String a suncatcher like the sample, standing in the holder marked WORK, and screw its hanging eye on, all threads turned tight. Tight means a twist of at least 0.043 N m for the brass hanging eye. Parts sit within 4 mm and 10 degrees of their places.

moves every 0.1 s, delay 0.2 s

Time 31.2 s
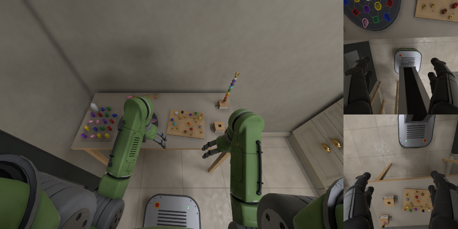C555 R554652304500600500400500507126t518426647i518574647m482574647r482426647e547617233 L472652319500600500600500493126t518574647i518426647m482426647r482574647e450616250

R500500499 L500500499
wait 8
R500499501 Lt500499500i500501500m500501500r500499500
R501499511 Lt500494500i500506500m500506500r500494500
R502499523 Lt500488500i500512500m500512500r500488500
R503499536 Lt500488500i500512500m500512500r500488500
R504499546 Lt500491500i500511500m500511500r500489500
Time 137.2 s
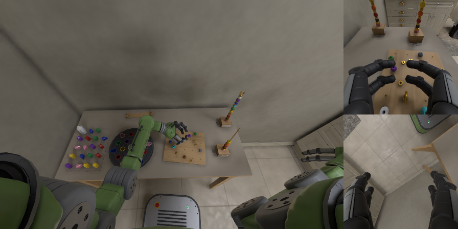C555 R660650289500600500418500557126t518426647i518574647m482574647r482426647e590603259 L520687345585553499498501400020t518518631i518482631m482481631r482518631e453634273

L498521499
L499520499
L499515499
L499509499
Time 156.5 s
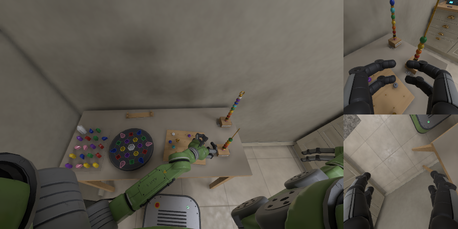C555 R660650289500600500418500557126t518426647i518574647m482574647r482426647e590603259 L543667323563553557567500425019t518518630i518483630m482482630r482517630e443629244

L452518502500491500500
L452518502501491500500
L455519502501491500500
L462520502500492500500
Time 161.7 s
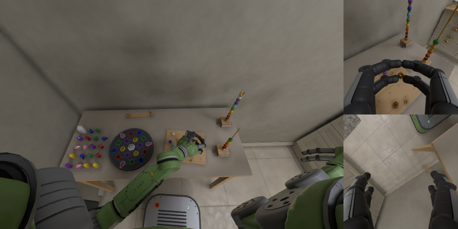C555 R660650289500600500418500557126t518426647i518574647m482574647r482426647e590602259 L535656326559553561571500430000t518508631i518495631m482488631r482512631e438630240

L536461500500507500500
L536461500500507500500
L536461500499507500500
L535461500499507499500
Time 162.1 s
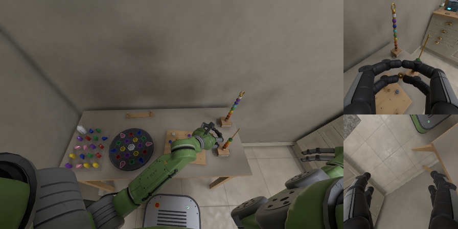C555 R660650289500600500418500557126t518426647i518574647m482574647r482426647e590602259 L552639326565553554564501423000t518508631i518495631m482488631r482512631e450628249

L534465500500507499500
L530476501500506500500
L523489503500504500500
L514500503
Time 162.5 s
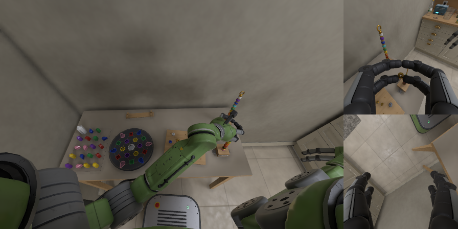C555 R660650289500600500418500557126t518426647i518574647m482574647r482426647e590602259 L566626326570553548557500418000t518508631i518495631m482488631r482512631e461624256

L507507502
L502505500
hold
hold
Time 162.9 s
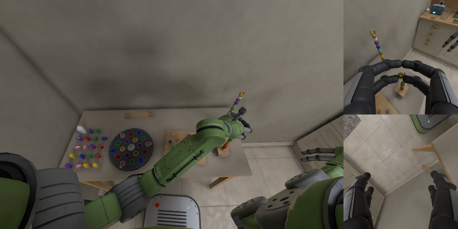C555 R660650289500600500418500557126t518426647i518574647m482574647r482426647e590602259 L572627328571553546555500416000t518508631i518495631m482488631r482512631e467622260

hold
L504500499
L508500498
L508500498
L506501498
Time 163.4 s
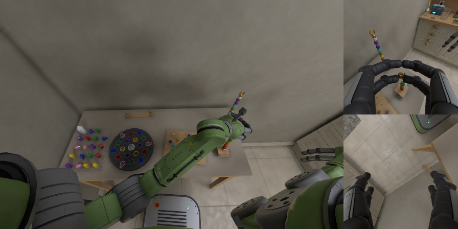C555 R660650289500600500418500557126t518426647i518574647m482574647r482426647e590602259 L573627328571553547555500416000t518508631i518495631m482488631r482512631e468622260

L503502498
L501503499
L500505499
L499506499
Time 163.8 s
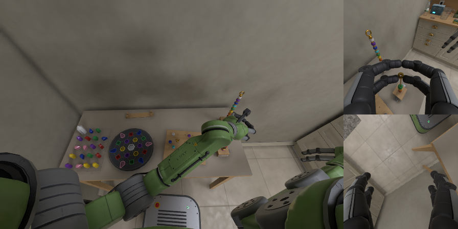C555 R660650289500600500418500557126t518426647i518574647m482574647r482426647e590602259 L576628327571553547555500416000t518508631i518495631m482488631r482512631e469622261

L499509499
L499512499
L499517499
L498524499
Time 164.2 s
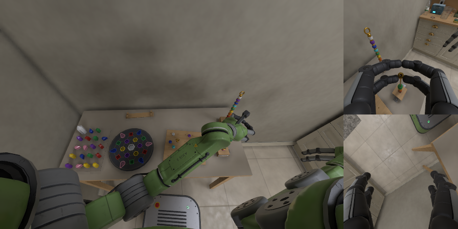C555 R660650289500600500418500557126t518426647i518574647m482574647r482426647e590602259 L576632327571553547555500416000t518508631i518495631m482488631r482512631e469624260

L498531499
L498536499
L499534499
L499528499
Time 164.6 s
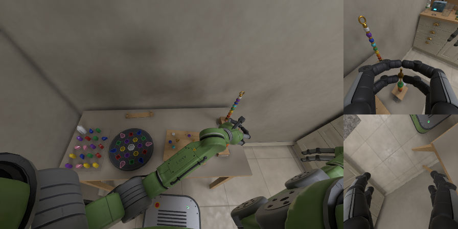C555 R660650289500600500418500557126t518426647i518574647m482574647r482426647e590602259 L576643327571553546555500416000t518508631i518495631m482488631r482512631e467627259

L499520498
L499513499
L499506499
hold
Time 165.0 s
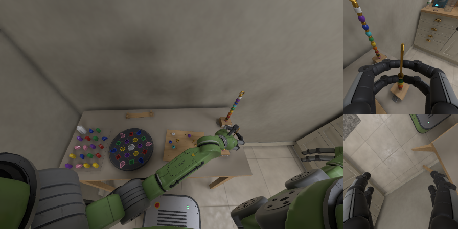C555 R660650289500600500418500557126t518426647i518574647m482574647r482426647e590602259 L576655327571553547555500416000t518508631i518495631m482488631r482512631e466630258

hold
Lt500500499i500501499m500503498r500497498
Lt500505500i500494500m500497499r500502499
Lt500511501i500486500m500492499r500508499
Lt500513501i500484500m500490500r500509500
Lt500509500m500492500r500508500
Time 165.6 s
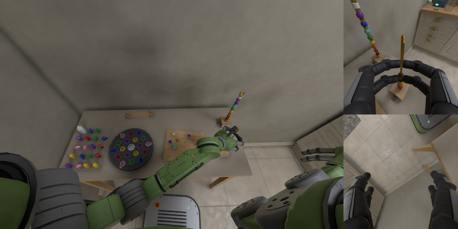C555 R660650289500600500418500557126t518426647i518574647m482574647r482426647e590602259 L576656327571553547555500416002t518510630i518493631m482488631r482513631e466630258

hold
hold
hold
hold
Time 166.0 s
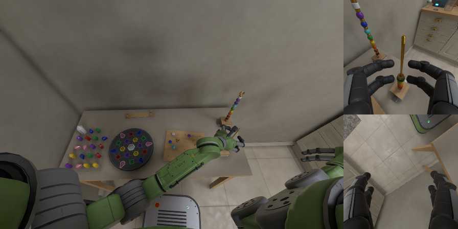C555 R660650289500600500418500557126t518426647i518574647m482574647r482426647e590602259 L576656327571553547555500416027t518521631i518479631m482479631r482521631e466630258

hold
L494498496
L486497491
L476497487
L467499485500499499500
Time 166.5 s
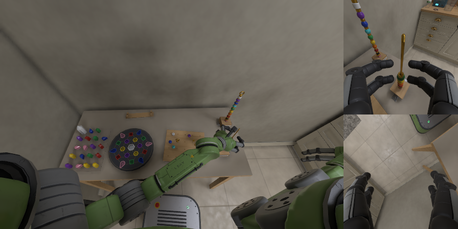C555 R660650289500600500418500557126t518426647i518574647m482574647r482426647e590602259 L573655326571553547555500416027t518522631i518478631m482479631r482522631e463630257

L460504490500497500500
L455512500500495500500
L453518507500493500500
L452520510500493500500
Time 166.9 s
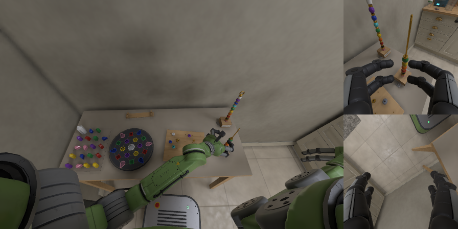C555 R660650289500600500418500557126t518426647i518574647m482574647r482426647e590602259 L560656322570553548557500418027t518522631i518478631m482479631r482522631e453631251

L452520511501493500500
L452520510501493500500
L452521509500493500500
L452520510500492500500
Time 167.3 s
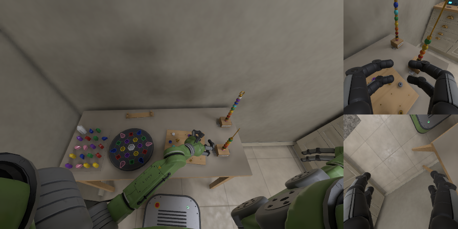C555 R660650289500600500418500557126t518426647i518574647m482574647r482426647e590602259 L537666327564553556566500425027t518522631i518478631m482479631r482522631e440632240

L452521510501492500500
L452521510501492500500
L456521510500493500500
L463522509500494500500
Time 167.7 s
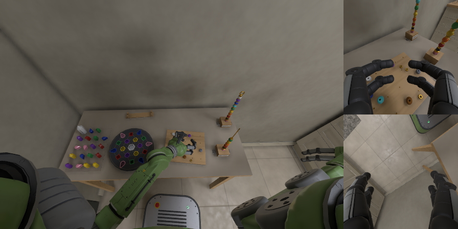C555 R660650289500600500418500557126t518426647i518574647m482574647r482426647e590602260 L516676332558553563574500433027t518522631i518478631m482479631r482522631e437632230

L473523506500496501500
L485522502
L494516500500499500500
L498507500
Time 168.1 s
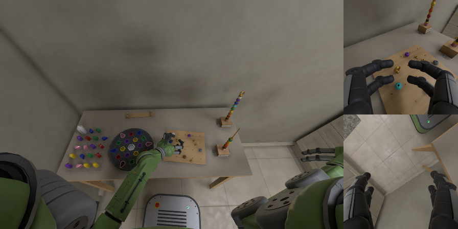C555 R660650289500600500418500557126t518426647i518574647m482574647r482426647e590602260 L505685335554553566577500437027t518522631i518478631m482479631r482522631e439634227

hold
hold
L499508499
L500517500
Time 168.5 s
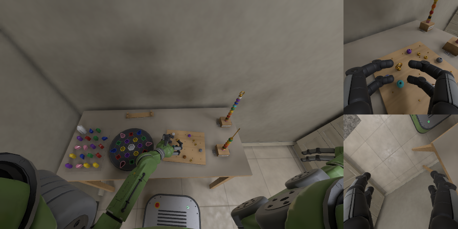C555 R660650289500600500418500557126t518426647i518574647m482574647r482426647e590602259 L504687336553553566578500437027t518522631i518478631m482479631r482522631e439634227

L500520501
L499518500
L498514499
L499510499
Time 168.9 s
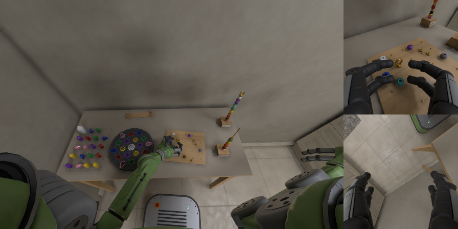C555 R660650289500600500418500557126t518426647i518574647m482574647r482426647e590602259 L505695336553553566578500437027t518522631i518478631m482479631r482522631e440637229

L499505499
hold
L499499500501500501500
Lt500496500i500503500m500503500r500498500
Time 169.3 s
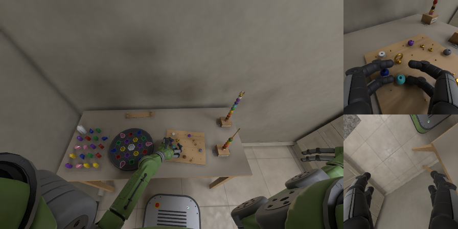C555 R660650289500600500418500557126t518426647i518574647m482574647r482426647e590602260 L504698336553553566578500437027t518522631i518478631m482479631r482521630e440637229

Lt500494500i500505500m500505500r500495500
Li500505500
Lt500499500i500502500m500501500r500498500
Lt500500499i500503499m500503499r500498499
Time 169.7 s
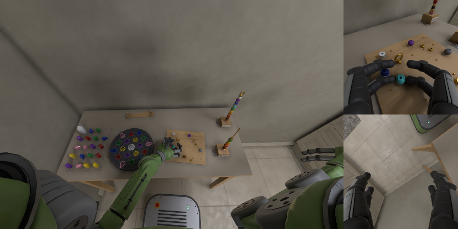C555 R660650289500600500418500557126t518426647i518574647m482574647r482426647e590602259 L504698336553553566578501437020t518517631i518481631m482482631r482519630e440637229

Lt500498498i500505497m500506497r500495497
Lt500496497i500507496m500508496r500493496
Lt500497498
Lt500497499i500505498m500508496r500492497
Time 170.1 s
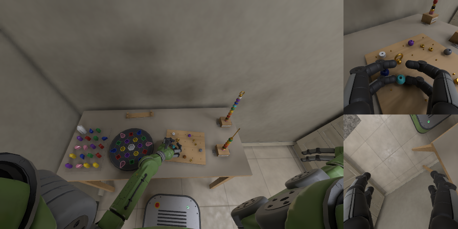C555 R660650289500600500418500557126t518426647i518574647m482574647r482426647e590602259 L504698336553553566578501437012t518515629i518487628m482484630r482517629e440637229

Li500503500m500508497r500493498
Li500501500m500507497
Lt500503503i500494504m500500501r500499502
hold
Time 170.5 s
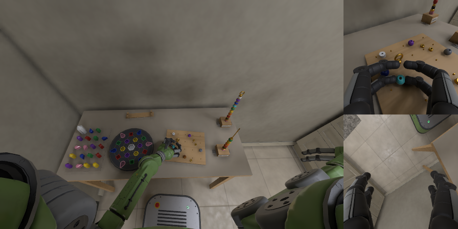C555 R660650289500600500418500557126t518426647i518574647m482574647r482426647e590602259 L504698336553553566578501437005t518512628i518491627m482484630r482516629e440637229

hold
Lm500502500
L499496499
L499488499r500498500
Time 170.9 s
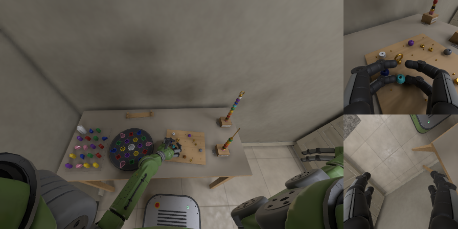C555 R660650289500600500418500557126t518426647i518574647m482574647r482426647e590602260 L504698336553553566578501437014t518515631i518485630m482483631r482517631e440637229

L501478499m500503499
L504469499r500497499
L511463498500501499500m500503498
L520460495500503499500m500504498
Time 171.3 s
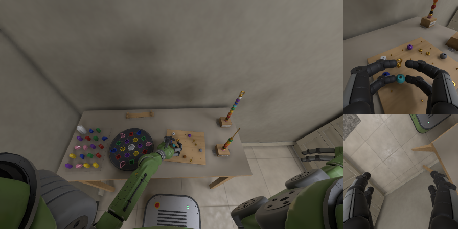C555 R660650289500600500418500557126t518426647i518574647m482574647r482426647e590602259 L505691336553553566578501437015t518515631i518485631m482483632r482517632e439636228

L528461494500505500500r500497498
L532463494500505500500r500496498
L535465493500505500500
L535465492500505500500m500504498r500496498
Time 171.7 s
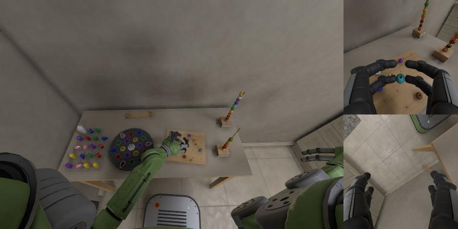C555 R660650289500600500418500557126t518426647i518574647m482574647r482426647e590602260 L515674334556553564575501434015t518515631i518485631m482483631r482517631e437631230

L535465492500505499500
L535465493500506499500
L536465493500506500500r500496498
L535465492499505500500m500505498
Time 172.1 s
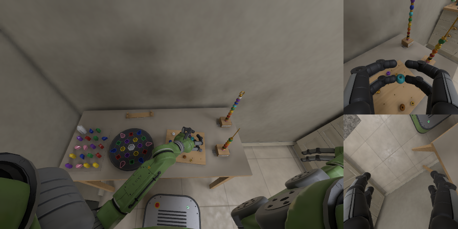C555 R660650289500600500418500557126t518426647i518574647m482574647r482426647e590602259 L531659331561553560570501428015t518515631i518485631m482483631r482516631e438629237

L535465492499505500500
L535465492500506500500m500505497
L535465492500506500500r500495498
L534465492500505499500
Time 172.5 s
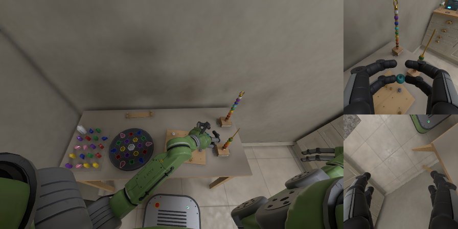C555 R660650289500600500418500557126t518426647i518574647m482574647r482426647e590602259 L547644327565553554564501423015t518515631i518485631m482484631r482516631e445627245

L534466493500505499500
L533467493500505500500r500495497
L530475495500504500500
L525488499500503500500m500505497
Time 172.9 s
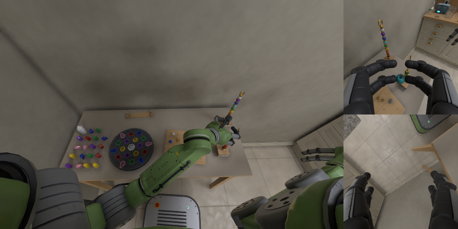C555 R660650289500600500418500557126t518426647i518574647m482574647r482426647e590602259 L564628324569553549558501418015t518515631i518485631m482484631r482516631e460622255

L517499502500502500500
L509505502m500506498r500495498
L503506501500501499500m500506498
hold
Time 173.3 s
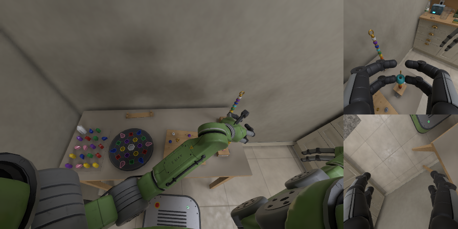C555 R660650289500600500418500557126t518426647i518574647m482574647r482426647e590602259 L573626324570553547555501417015t518515631i518485631m482484630r482516630e466621258

hold
hold
hold
L504499503
L509499506m500507497
